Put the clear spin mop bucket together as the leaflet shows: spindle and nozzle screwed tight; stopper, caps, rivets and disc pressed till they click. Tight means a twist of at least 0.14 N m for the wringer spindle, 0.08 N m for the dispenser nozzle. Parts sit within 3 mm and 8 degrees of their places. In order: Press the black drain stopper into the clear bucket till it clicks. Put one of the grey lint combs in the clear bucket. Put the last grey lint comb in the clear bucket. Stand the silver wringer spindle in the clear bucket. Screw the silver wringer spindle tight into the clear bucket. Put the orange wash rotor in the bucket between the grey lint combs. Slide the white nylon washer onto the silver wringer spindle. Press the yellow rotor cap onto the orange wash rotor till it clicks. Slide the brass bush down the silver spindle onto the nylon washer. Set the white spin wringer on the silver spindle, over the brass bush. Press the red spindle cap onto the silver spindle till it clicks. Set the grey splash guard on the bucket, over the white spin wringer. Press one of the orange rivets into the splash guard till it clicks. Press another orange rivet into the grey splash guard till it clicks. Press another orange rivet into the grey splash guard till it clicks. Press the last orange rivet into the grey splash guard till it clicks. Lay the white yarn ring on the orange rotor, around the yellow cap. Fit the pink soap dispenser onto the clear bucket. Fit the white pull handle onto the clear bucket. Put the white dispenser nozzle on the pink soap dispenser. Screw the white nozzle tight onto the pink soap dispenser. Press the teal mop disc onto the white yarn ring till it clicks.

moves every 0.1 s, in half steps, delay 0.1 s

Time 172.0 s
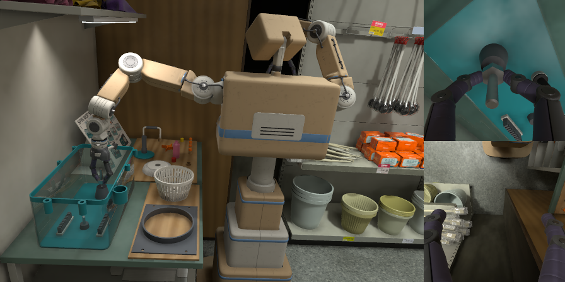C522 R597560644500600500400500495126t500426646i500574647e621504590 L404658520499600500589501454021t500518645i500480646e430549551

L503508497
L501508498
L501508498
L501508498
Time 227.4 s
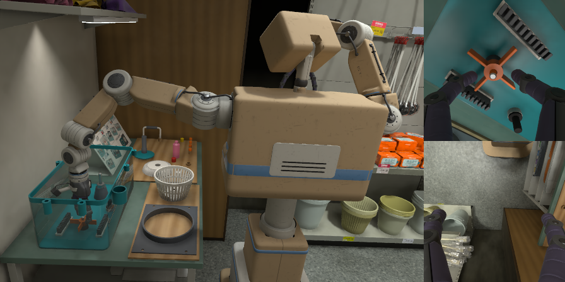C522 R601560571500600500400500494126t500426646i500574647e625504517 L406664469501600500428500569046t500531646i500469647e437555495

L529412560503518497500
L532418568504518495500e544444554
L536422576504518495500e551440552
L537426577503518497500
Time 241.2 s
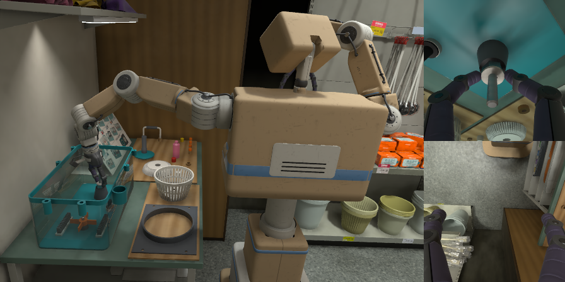C522 R601560571500600500400500494126t500426646i500574647e625504517 L403661520512598513426500567032t500522646i500474647e441558507

Lt500504500
L503494500
L503470500
L503438497500498500500
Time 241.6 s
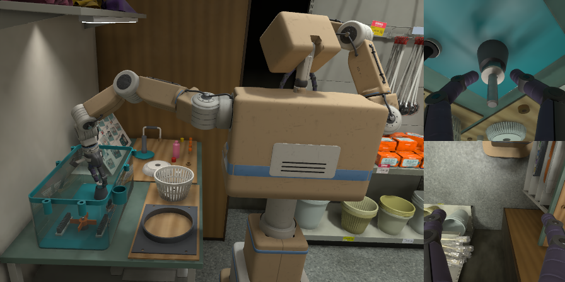C522 R601560571500600500400500494126t500426646i500574647e625504517 L403661520512598513426500567042t500529647i500471647e441558507

L505410497500490500500
L506396499498480499500
L507388504498476499500
L511384506501476498500
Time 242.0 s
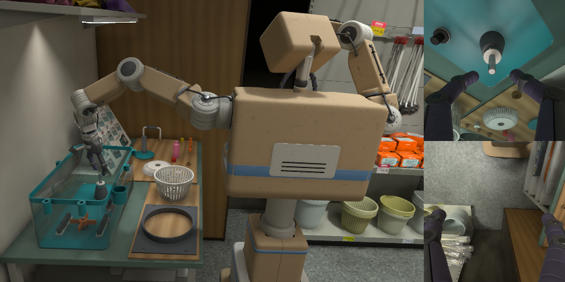C522 R601560571500600500400500494126t500426646i500574647e625504517 L403644520510598514421500562042t500529647i500471647e444545508

L519390518501476498500
L529398531500476497500
L544422554498474499500
L555452571498474499500
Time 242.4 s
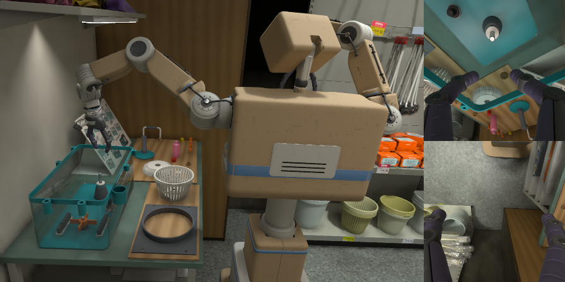C522 R601560571500600500400500495126t500426646i500574647e625504517 L406622525508598516412499547042t500529647i500471647e452529508

L562488582500476497500
L562516585501476498500
L562538582500476500500
L560546578500476500500
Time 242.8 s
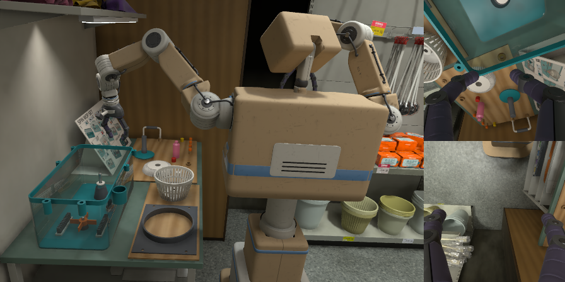C522 R601560571500600500400500494126t500426646i500574647e625504517 L416617540506598517405500532042t500529647i500471647e464524517

L560552575501476498500
L558556574503476500500
L554560570502476501500
L549564566502476501500e535560555
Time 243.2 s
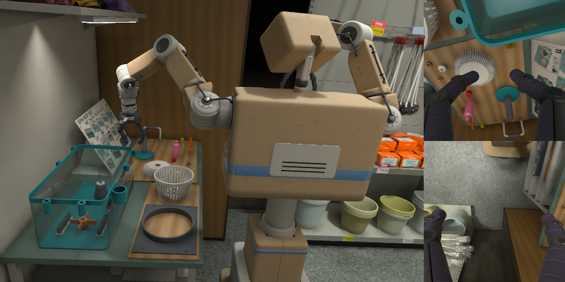C522 R601560571500600500400500494126t500426646i500574647e625504516 L429630559503598518401501512042t500529647i500471647e471529527

L537564549502480501500e532570552
L527562530502482501500e525568542
L515540513e514548524
L506512502503496500500e504522508
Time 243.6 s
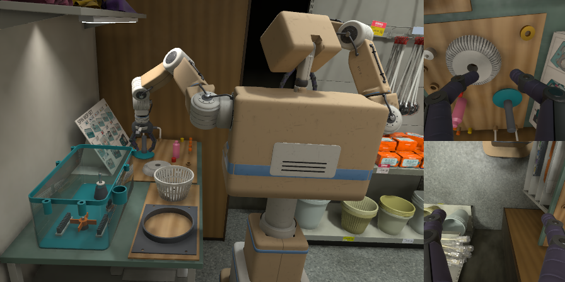C522 R601560571500600500400500494126t500426646i500574647e625504516 L437644570499598518400500496042t500529647i500471647e478541538

hold
hold
hold
hold
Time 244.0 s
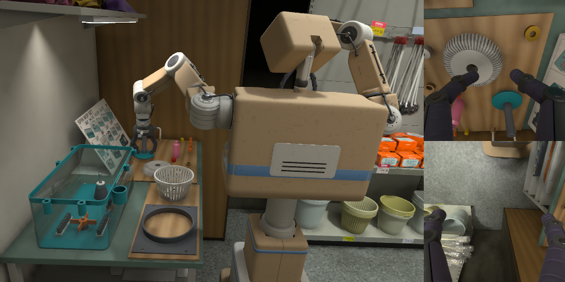C522 R601560571500600500400500494126t500426646i500574647e625504516 L437646571499598519400500494042t500529647i500471647e479544539

hold
B503499500
B508498500
B513496500
B517495500
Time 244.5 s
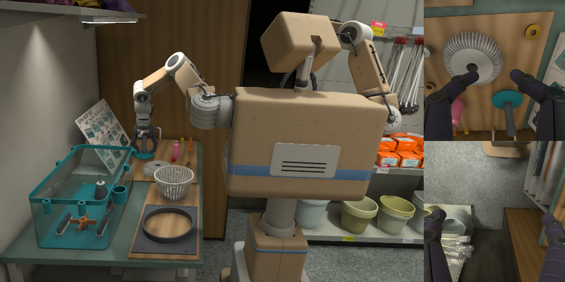C522 R601560572500600500400500494126t500426646i500574647e625504518 L438646572499598519400500495042t500529647i500471647e479544540

B521494500
B525493500
B529492500
B533490500
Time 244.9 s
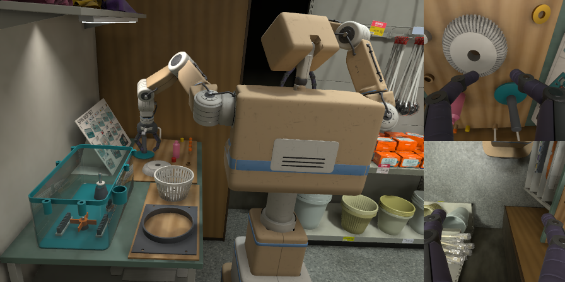C522 R603560581500600500400500494126t500426646i500574647e627504527 L440646581499598519400500495042t500529647i500471647e481544549

B536489499
B539489499
B541489500
B544487500
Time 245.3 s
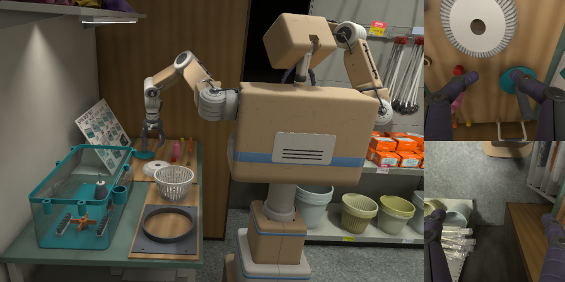C522 R607561596500600500400500495126t500426646i500574647e631504542 L444646596499598519400500495042t500529647i500471647e485544564

B544487500
B546487500
B547486499
B547486499
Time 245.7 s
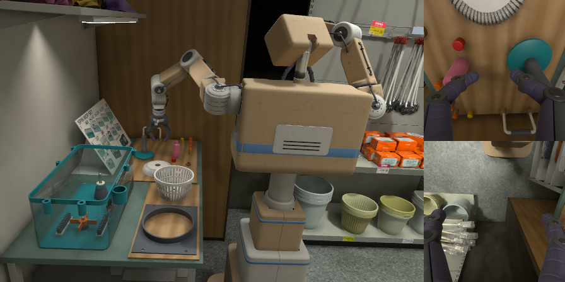C522 R610560613500600500400500495126t500426646i500574647e635504560 L447646613499598519400500495042t500529647i500471647e489544583

B547487500
B546487500
B544487500
B542488499
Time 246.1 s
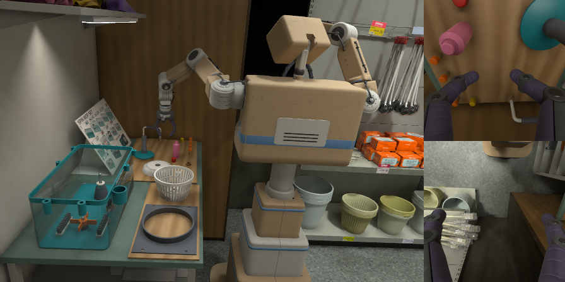C522 R616560635500600500400500495126t500426646i500574647e640504580 L452646635499598519400500495042t500529647i500471647e494544603

B540489499
B538489500
B534490500
B531491500
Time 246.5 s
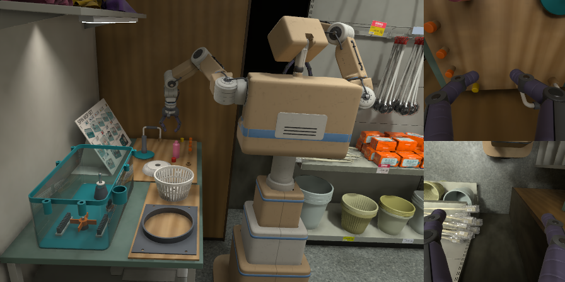C522 R620560652500600500400500495126t500426646i500574647e644504597 L457646653499598519400500495042t500529647i500471647e498544620

B527492500
B524493500
B519495500
B514496500
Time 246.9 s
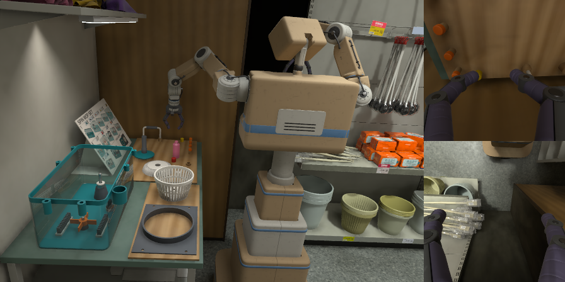C522 R623560664500600500400500495126t500426646i500574647e647504609 L459646665499598519400500495042t500529647i500471647e501544632

B509497500
B505499500
hold
hold
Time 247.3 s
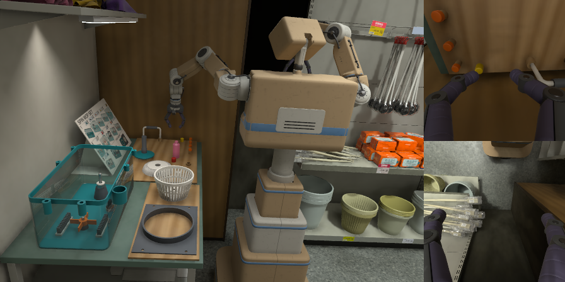C522 R624560669500600500400500495126t500426646i500574647e648504614 L460646669499598519400500495042t500529647i500471647e502544637

hold
hold
L510504510500494500500t500498499i500502499e506518508
L519512524500488500500t500495499i500507499e519528515
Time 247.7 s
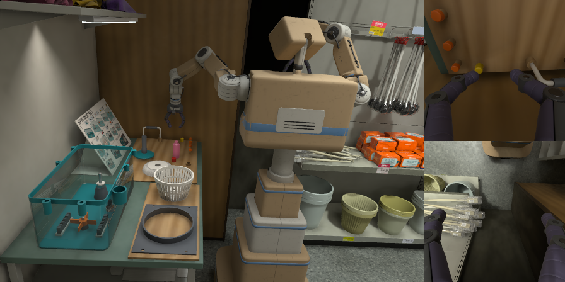C522 R624560669500600500400500495126t500426646i500574647e648504614 L460646669499598519400500495042t500529647i500471647e502544637

L528528536500482500500t500497500i500503500e526546522
L534542546502476501500t500497499i500504499e532558524
L535548549502474501500t500501500i500499500e526562519
L533546545502476501500t500501500e524564515
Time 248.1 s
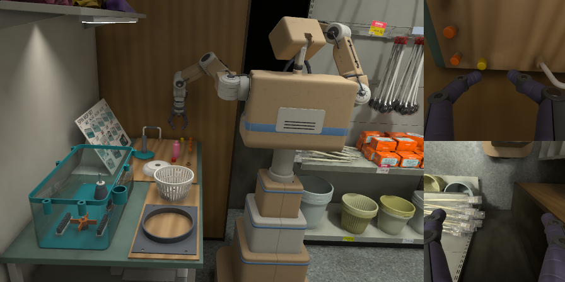C522 R624560669500600500400500495126t500426646i500574647e648504614 L465653677497598518402500482034t500525646i500475646e507552641

L527544533502482501500e516556508
L518536520502488501500e507546504
L509520508e502530501
L504504501e498512499
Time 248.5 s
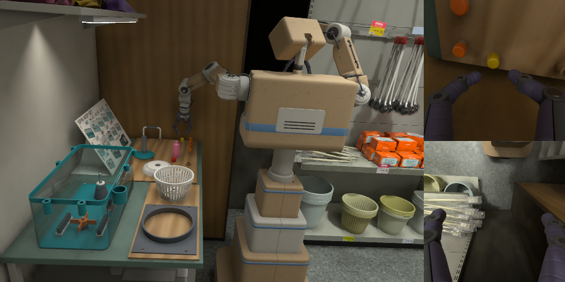C522 R624560669500600500400500495126t500426646i500574647e648504614 L470663685494598518405500469035t500526646i500475646e511563643

Le497504497
hold
hold
L501510498
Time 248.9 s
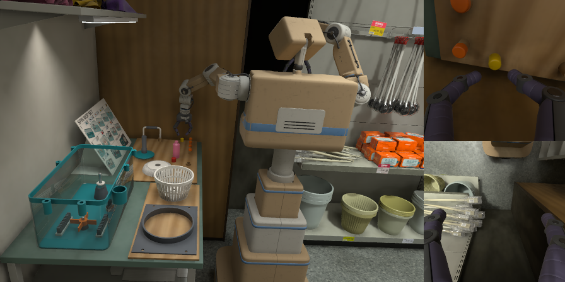C522 R624560669500600500400500495126t500426646i500574647e648504614 L470664685494598518405500468035t500526646i500475646e511564643

L500526497
L500532497501500498500e489540494
L503530497e494542495
L503520497
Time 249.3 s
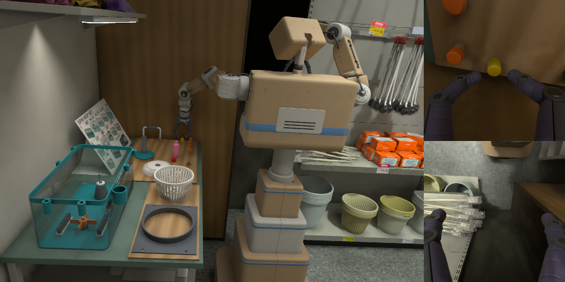C522 R624560669500600500400500495126t500426646i500574647e648504614 L470669685494598518405500468035t500526646i500475646e510569643

L503512497
hold
L503498497
hold
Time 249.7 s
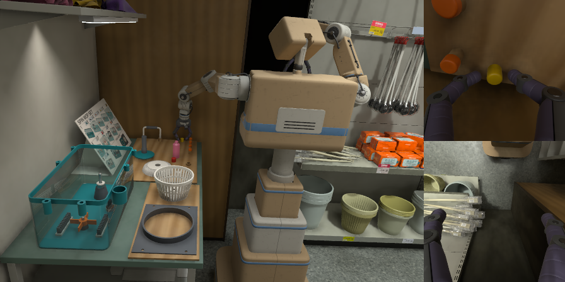C522 R624560669500600500400500495126t500426646i500574647e648504614 L470672685494598518405501468035t500526646i500475646e510572642

hold
Lt500496500i500504500
hold
Lt500496500
Lt500496500i500504500
Lt500496500i500504500
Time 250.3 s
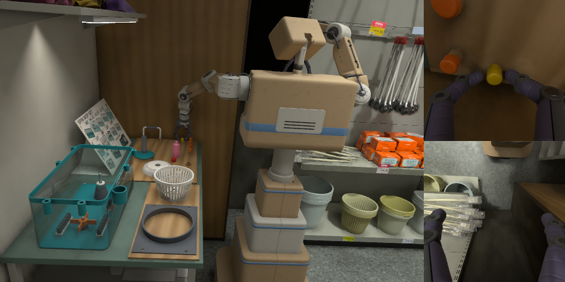C522 R624560669500600500400500495126t500426646i500574647e648504614 L470672685494598518405501468028t500522646i500478646e510572642

Lt500496500
Lt500496500i500504500
Lt500496500i500504500
Lt500498500
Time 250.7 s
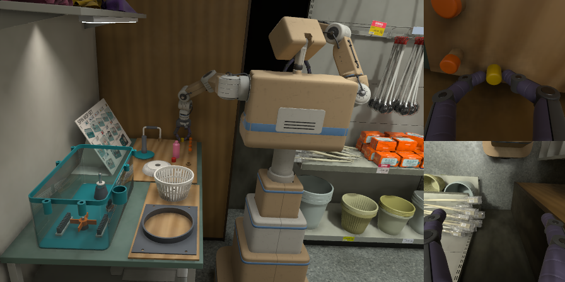C522 R624560669500600500400500495126t500426646i500574647e648504614 L470672685494598518405500468019t500517646i500482646e510572642

Lt500495498i500507497
Lt500489495i500516493
Lt500484493i500523490
L500486490500496500500
L496470476500490500500
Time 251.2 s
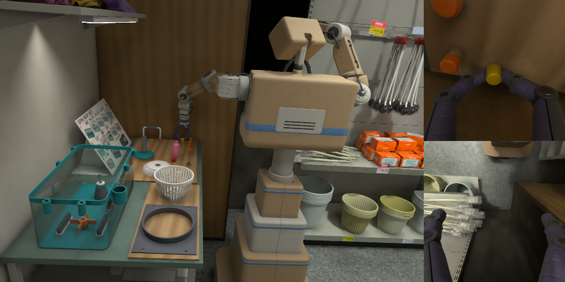C522 R624560669500600500400500495126t500426646i500574647e648504614 L470672685494598518405501468015t500515645i500484646e510572642

L490460456500482500500
L485462436500474500500
L483466424499468502500
L479468421499466502500
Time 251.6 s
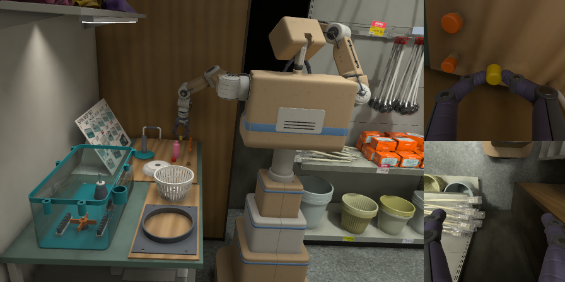C522 R624560669500600500400500495126t500426646i500574647e648504614 L468666677492598518410501457015t500515645i500484646e514565644

L478466420500466500500
L479466421498466499500
L481470425498468499500
L482472434498472499500
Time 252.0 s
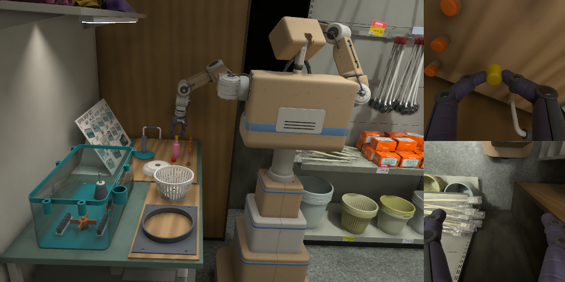C522 R624560669500600500400500495126t500426646i500574647e648504614 L463660660488598516423501436015t500515645i500484646e515558644

L488480454497482500500
L495488478499490502500
hold
L503496500500500500500
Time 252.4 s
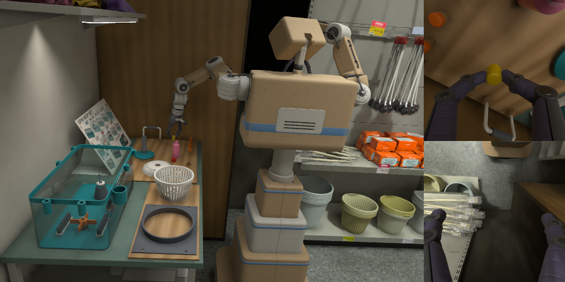C522 R624560669500600500400500495126t500426646i500574647e648504614 L460656651486598513433500426015t500515645i500484646e514555643

hold
B498501500
B491503500
B480507500
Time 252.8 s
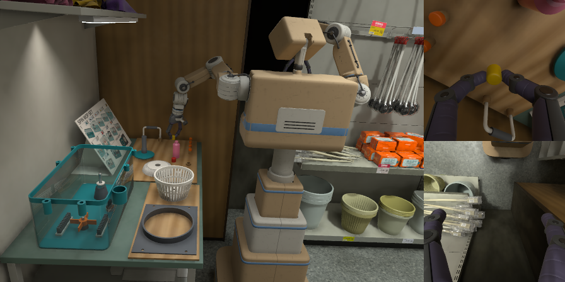C522 R624560669500600500400500495126t500426646i500574647e647504614 L460656651486598513433500425015t500515645i500484646e514555643

L501496493 B469512500
B460515500
B451518500
B445520500
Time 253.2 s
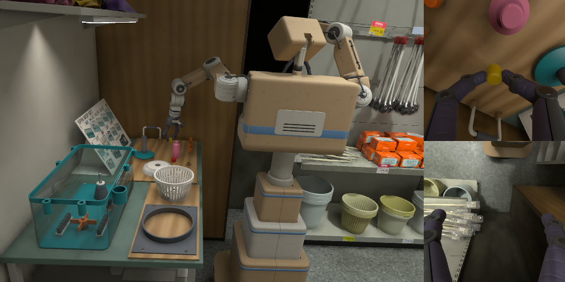C522 R621560659500600500400500495126t500426646i500574647e644504601 L457656641485598513433500425015t500515645i500484646e510555631

B440522499
B436524499
B437524500
B438523500
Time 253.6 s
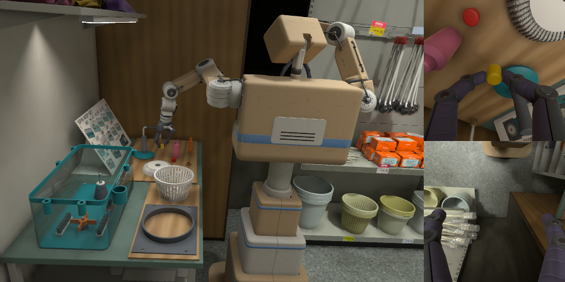C522 R612560631500600500400500495126t500426646i500574647e636504576 L449656613486598513433500426015t500515645i500484646e502555606

B439522500
B444520500
B452518500
B460515500
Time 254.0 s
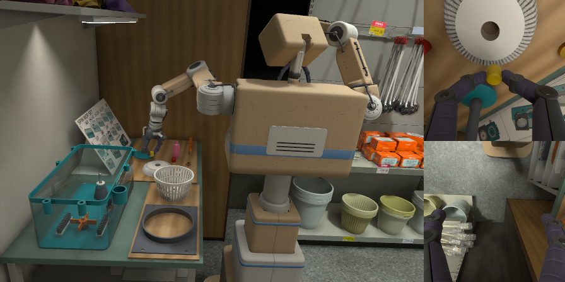C522 R604560605500600500400500495126t500426646i500574647e628504551 L441656588486598513433500426015t500515645i500484646e495555581

B471511500
B482507500
hold
hold
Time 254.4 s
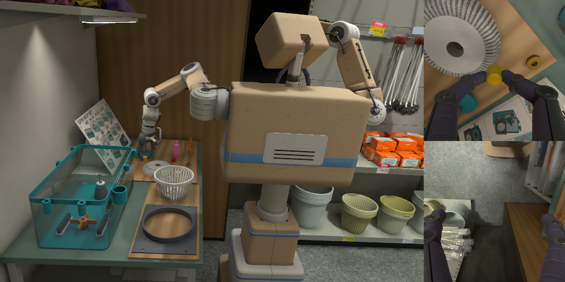C522 R600560592500600500400500495126t500426646i500574647e624504538 L436656574486598513433500426015t500515645i500484646e491555567

hold
L501466496500492500500 B500500500
L501434493500484500500
L502410494500478500500
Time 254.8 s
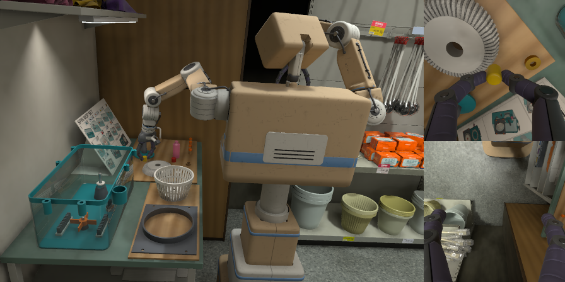C522 R600561593500600500400500495126t500426646i500574647e623504537 L436654575485598513435500424015t500515645i500484646e491553566

L504400498500474500500
L503394500500470500500
L498394493500470500500
L483410470500468500500
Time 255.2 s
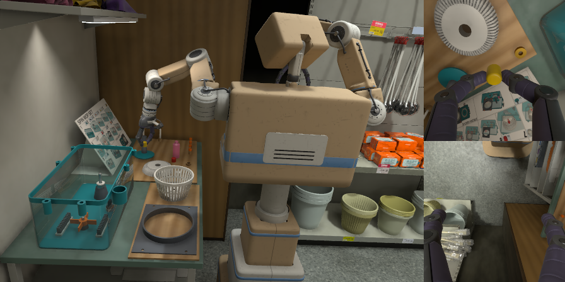C522 R600560592500600500400500495126t500426646i500574647e623504537 L436634574483598510450500414015t500515645i500484646e496539563

L466432444498468499500
L451462424498468499500
L446486417500470500500
L444496410499470502500
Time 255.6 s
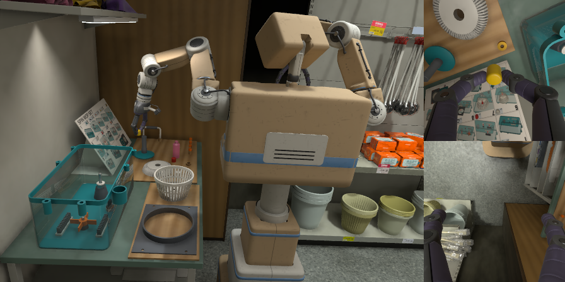C522 R600560592500600500400500495126t500426646i500574647e623504537 L430620564482598506471501404015t500515645i500484646e493529558

L444496407499470502500
L444496410499470502500
L444496410500470500500
L444496410500470500500
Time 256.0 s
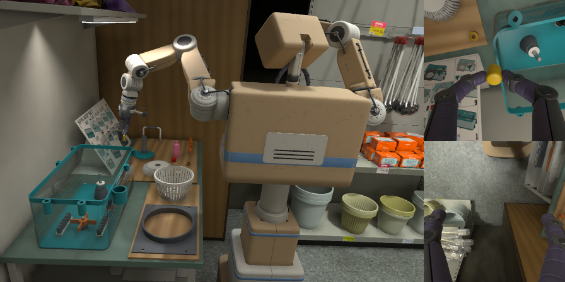C522 R600560592500600500400500495126t500426646i500574647e624504537 L418620545480598502493500400015t500515645i500484646e481528554

L444498410499470502500
L450504410499470502500
L458512406499468502500
L477526406499468502500
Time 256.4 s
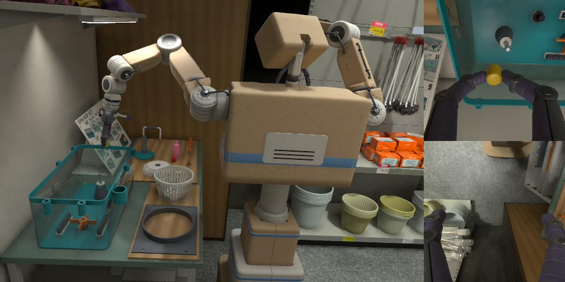C522 R600560592500600500400500495126t500426646i500574647e624504537 L407620529481598498512500401015t500515645i500484646e466529546

L494542407499470502500
L505550409499470502500
L508554408500470500500
L510554412500470500500
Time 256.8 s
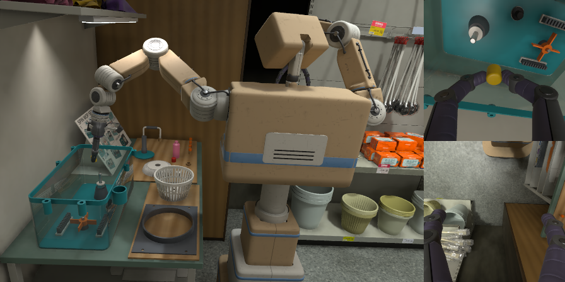C522 R600560592500600500400500495126t500426646i500574647e624504537 L403629506482598492537500407015t500515645i500484646e455533539

L511556411499470502500
L511554411499470502500
L510554410500470500500
L510554412500470500500
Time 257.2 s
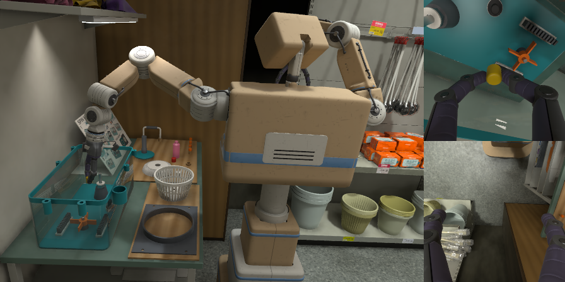C522 R600560592500600500400500495126t500426646i500574647e624504537 L405642488484598488556499417015t500515645i500484646e445541530

L508552418499472502500
L508548437499478502500
L506542455499484502500
L505522478
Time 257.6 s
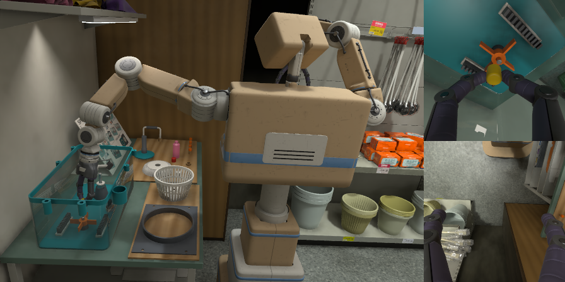C522 R600560592500600500400500495126t500426646i500574647e624504537 L406654471487598485572499430015t500515645i500484646e437549518

hold
L503498500502500501500
hold
L501496498500500500500
